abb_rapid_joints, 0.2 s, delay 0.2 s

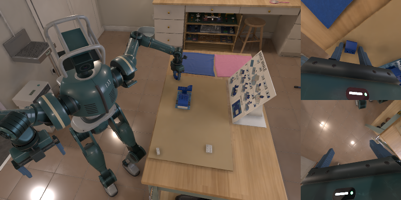R joints -5 127 34 101 -47 105 -150, 339 -340 378, 0 0 -100, 0 100 0, 110. L joints 82 134 -102 100 -87 71 41, 73 645 25, 0 0 -100, 97 -24 0, 46. Torso joints 389. Base. Camera 854 -283 1008, -54 45 -71, 68 73 -5
T_ROB_R: MoveAbsJ [-5.1,126.7,34.2,101.1,-47.3,104.7,-150.0], vmax, fine, tool0;
T_ROB_R: g_MoveTo 110.0;
T_ROB_L: MoveAbsJ [81.5,133.7,-102.1,99.9,-86.9,71.2,41.4], vmax, fine, tool0;
T_ROB_L: g_MoveTo 45.6;
Set_torso [389.2];
Set_base [0.0,0.0,0.0];

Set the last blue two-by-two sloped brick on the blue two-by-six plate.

T_ROB_L: g_MoveTo 0.4;
Set_base [-0.1,0.2,0.0];
